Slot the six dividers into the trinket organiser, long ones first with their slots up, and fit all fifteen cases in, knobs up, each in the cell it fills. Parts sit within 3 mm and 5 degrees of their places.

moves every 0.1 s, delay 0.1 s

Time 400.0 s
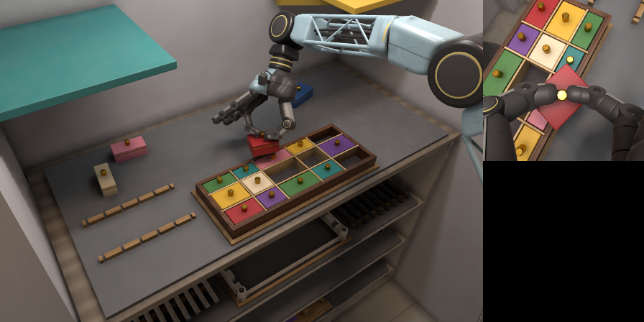C543 R517669457475579444413508549009t500481656i530625657m500513659r470627655e601591405

R555501502499486498500
R553504502499486497500
R548506501499487497500e507496499
R537511501499489498500e501499499
R524514501499492498500
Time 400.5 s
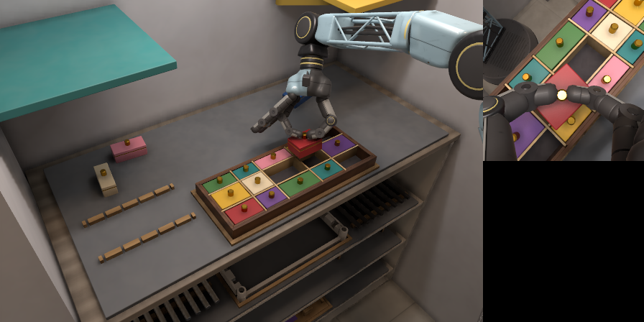C543 R544671457491578439404511528009t500481656i530625657m500513659r470627655e610587405

R512511500499495498500
hold
hold
hold
R500501498501500500500
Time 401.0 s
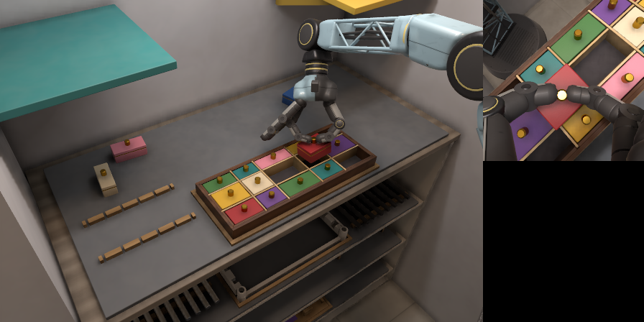C543 R549674457496578437403512522009t500481656i530625657m500513659r470627655e609588406

R500503497501501501500
R500504497
R499506499
R497505500
R496503501
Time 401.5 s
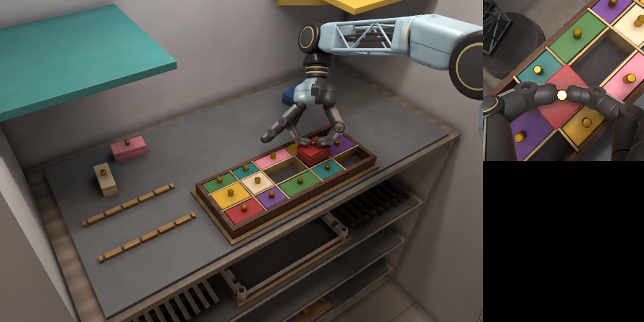C543 R548677456495578438403511522009t500481656i530625657m500513659r470627655e610587405

R499505500501500503500
R502509499503500507500e503493493
R505513499503500509500e502491491
R504516498503500508500e503493494
R503515499502500506500
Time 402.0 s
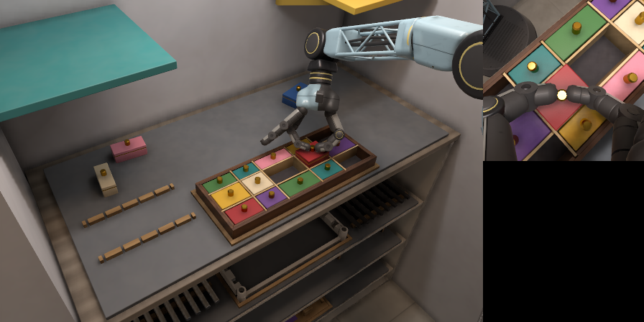C543 R549682456488579440403502522009t500481656i530625657m500513659r470627655e610586404

R502511499
R501506500501500501500
hold
hold
hold
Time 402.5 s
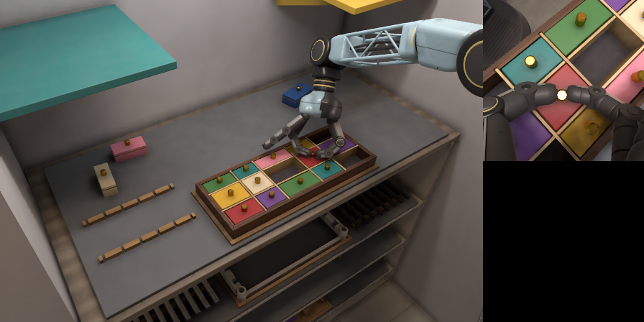C543 R549686456484580442403497522009t500481656i530625657m500513659r470627655e612585403

R500501500t500507497i500502498m500487493
R500502500t500502499i500501499m500495498
Rt500499500i500499500m500499500r500501500
Rm500501500r500501500
Rt500499500i500501499
Rt500499500m500501499
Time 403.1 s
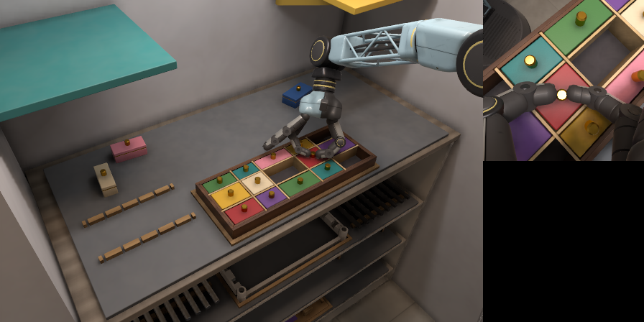C543 R549686456484580442403497522011t500480656i530621660m500514660r470626655e611585403

Rt500497500m500502499r500499501
Rt500492502m500509500
Rt500490502m500510500r500498502
Rt500490503m500507501
Rt500491503
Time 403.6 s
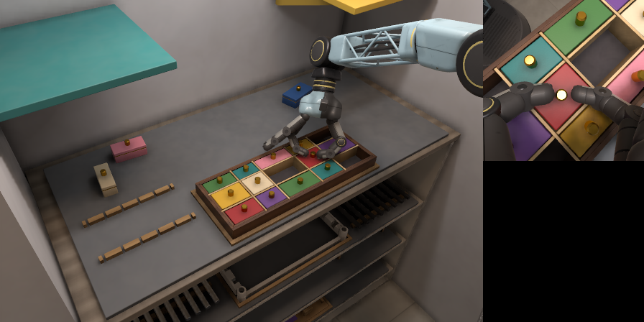C543 R549686456484580442403497522023t500475656i530622659m500521659r470626656e611585403

R499497499499501500500i500503497
R498488499499503500500
R490481499500506500500t500498501
R474482497500512501500t500504500
R458489496499517501500t500506499i500504496
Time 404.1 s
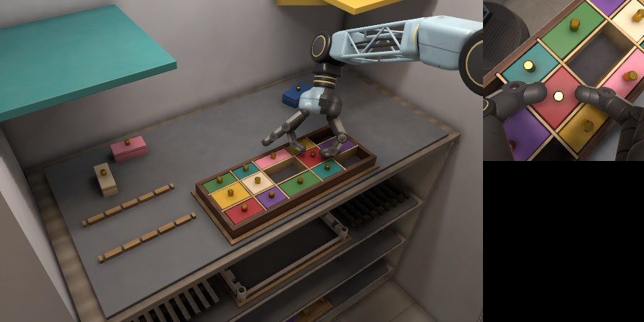C543 R547681456482580442404497527034t500467659i530622659m500524660r470625656e612584402

R452495495498520500500t500506499
R450498495498520501500
R449500494498520502500
R449500494499521502500
R449500494499521501500
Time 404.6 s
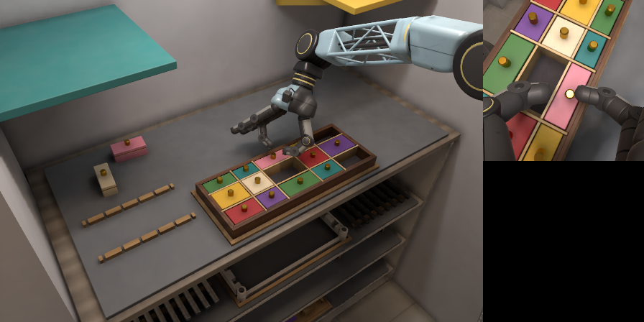C543 R522678454463578449418498558028t500473658i530622659m500524660r470625657e607583398

R449500494499521501500
R448501495500521502500
R448500494500521502500
R448500493500521502500
R448501493500521502500
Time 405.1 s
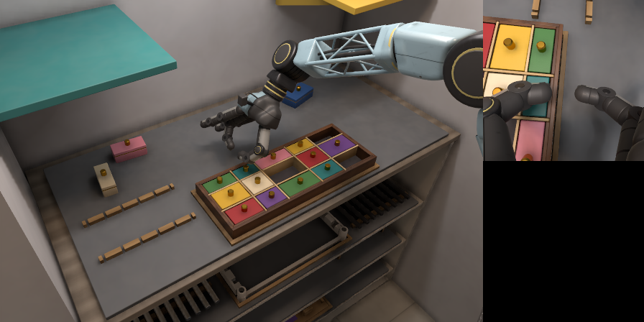C543 R494678451445576466446499584028t500474658i530622659m500524660r470625657e600582392

R448500493500521503500
R448500493500521503500
R448501493500521502500
R448500493501521502500
R447500493501520502500
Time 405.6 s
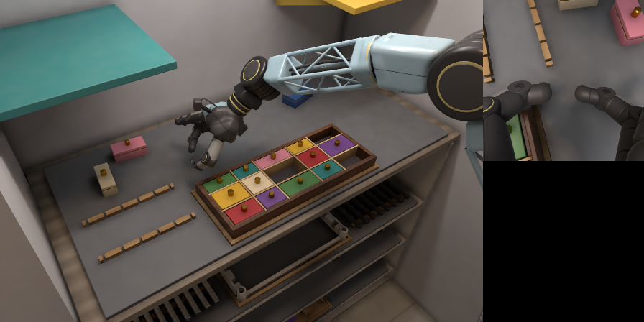C543 R466678448434574487480499598028t500474658i530622659m500524660r470625657e589582384

R448500493501520502500e466508473
R448501493501520502500e464511472
R449501492501520502500e467513477
R453501494502519502500e470515480
R456500495502518502500e468518478
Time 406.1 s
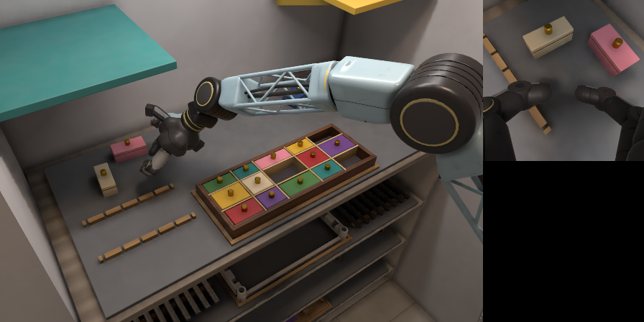C543 R438679445432572512516500599028t500474658i530622659m500524660r470625657e572588372

R457500494502517502500e466522475
R458501495501516502500e463526474
R460502495501515501500e461530471
R466503495502513501500
R475504496502510501500
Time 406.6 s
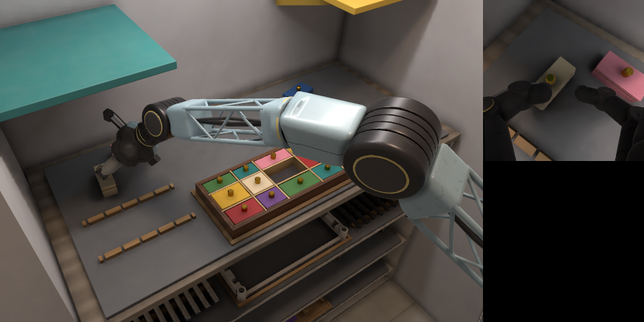C543 R416679444437571532545500589028t500474658i530622659m500524660r470625657e553600360

R488503498
R496500500501502501500
hold
hold
hold
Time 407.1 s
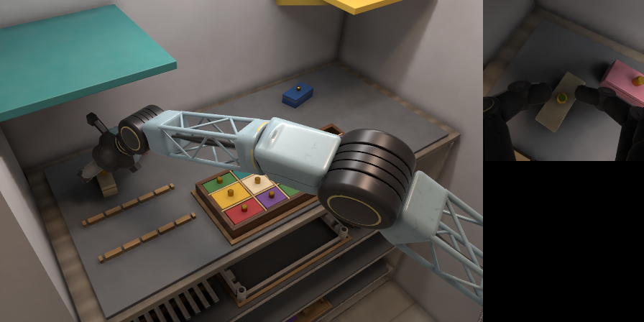C543 R409680443439570539553499585028t500474658i530622659m500524660r470625657e546607354

R501510500t500499500i500503498
R502518500t500502500m500496500
R501519501501500500500t500503500m500495500
R501512501t500504500m500495500
R501507500t500504500m500495500
